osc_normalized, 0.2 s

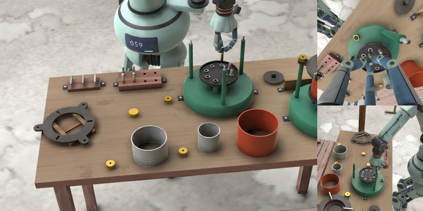R 249 383 187, 0 -1 -100, 78 63 -1, 3, tips 0 -8 146, 10 5 146, -8 5 146. Base. Camera 1800 667 1289, -71 -25 -66, -29 96 -5

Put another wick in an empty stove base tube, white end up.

[-0.003, 0.005, -0.054, 0.000, 0.000, 0.000, 0.95, 0.000, 0.000, 0.000, 0.000, 0.000, 0.000, 0.000, 0.000, 0.000, 0.000, 0.000, 0.000]
